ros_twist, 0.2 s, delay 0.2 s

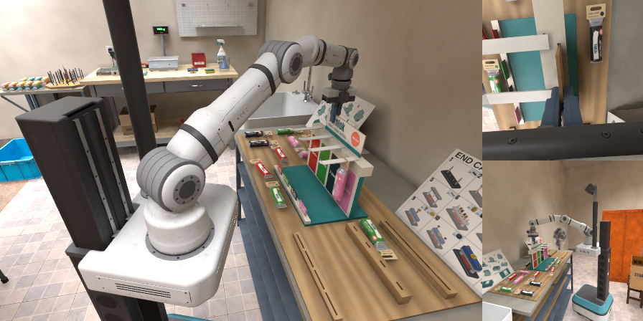R 478 591 1108, 0 0 -100, 94 35 0, 3. Base. Camera 289 -429 1491, -15 85 -51, 98 18 -1

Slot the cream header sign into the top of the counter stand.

twist: {linear: {x: 0.000, y: 0.001, z: -0.007}, angular: {x: 0.00, y: 0.00, z: 0.00}}
gripper: {position: 0.000}
cmd_vel: {linear: {x: 0.000, y: 0.000}, angular: {z: 0.00}}
